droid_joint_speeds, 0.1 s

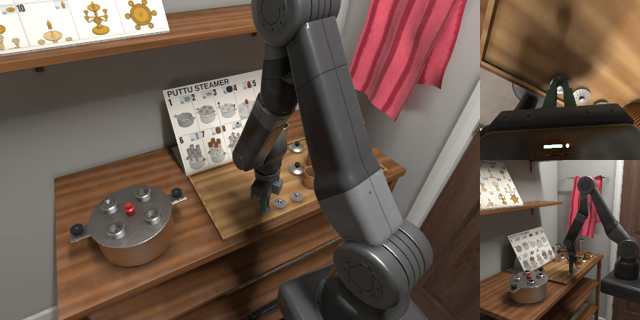R joints -17 43 113 0 24 -26, 422 45 33, 1 0 -100, 69 -72 0, 12. Torso joints 494. Base. Camera -124 322 703, 73 -27 -63, -35 -94 -1

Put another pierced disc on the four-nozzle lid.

[-0.01, -0.18, 0.00, 0.00, 0.17, 0.01, 0.94, 0.001, 0.000, 0.000, 0.00]
